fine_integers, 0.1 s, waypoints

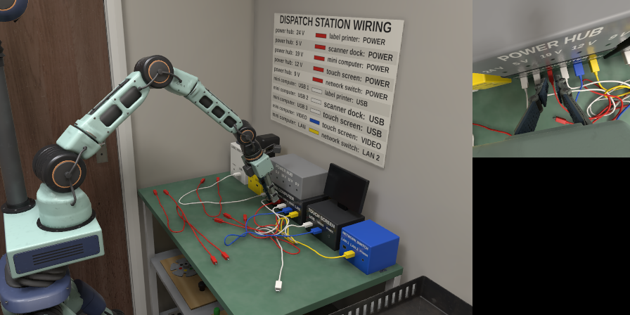R 716 32 72, 43 1 -90, 1 -100 -1, 19. Base. Camera -63 -1112 730, 45 82 -35, 88 -48 1
71571,3205,7249,-30535,-61,-6891,1852,0,0,0

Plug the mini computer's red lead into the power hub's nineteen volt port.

68741,2887,9234,-29581,-4814,-6455,2089,-40,38,-3
